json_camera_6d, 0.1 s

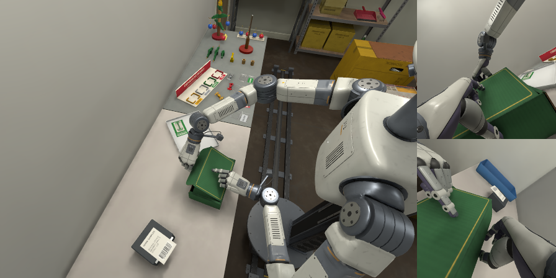R -77 125 904, -8 57 82, -35 76 -56, 13, tips 14 28 124, 15 67 125, 7 43 73, -9 41 65, -21 40 58. L 61 174 884, -60 8 80, 66 62 43, 70, tips 15 12 123, 15 -104 124, 7 -43 74, -10 -40 66, -21 -39 60. Base. Camera 909, 2 -59 -81
{"right": {"position": [-0.077, 0.125, 0.904], "rotation": [0.935, 0.328, -0.136, -0.345, 0.755, -0.557], "gripper": 0.013, "thumb": [0.014, 0.028, 0.124], "index": [0.015, 0.067, 0.125], "middle": [0.007, 0.043, 0.073], "ring": [-0.009, 0.041, 0.065], "little": [-0.021, 0.040, 0.058]}, "left": {"position": [0.061, 0.174, 0.884], "rotation": [0.460, -0.780, 0.424, 0.657, 0.620, 0.429], "gripper": 0.070, "thumb": [0.015, 0.012, 0.123], "index": [0.015, -0.104, 0.124], "middle": [0.007, -0.043, 0.074], "ring": [-0.010, -0.040, 0.066], "little": [-0.021, -0.039, 0.060]}, "base": [0.000, 0.000, 0.000]}

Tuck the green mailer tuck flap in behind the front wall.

{"right": {"position": [-0.071, 0.131, 0.907], "rotation": [0.938, 0.273, -0.213, -0.346, 0.756, -0.555], "gripper": 0.012, "thumb": [0.015, 0.028, 0.124], "index": [0.015, 0.066, 0.125], "middle": [0.007, 0.043, 0.073], "ring": [-0.010, 0.041, 0.065], "little": [-0.021, 0.040, 0.058]}, "left": {"position": [0.059, 0.174, 0.885], "rotation": [0.456, -0.784, 0.420, 0.678, 0.612, 0.407], "gripper": 0.067, "thumb": [0.015, 0.008, 0.124], "index": [0.015, -0.103, 0.125], "middle": [0.007, -0.043, 0.075], "ring": [-0.010, -0.040, 0.065], "little": [-0.021, -0.039, 0.059]}, "base": [0.000, 0.000, 0.000]}
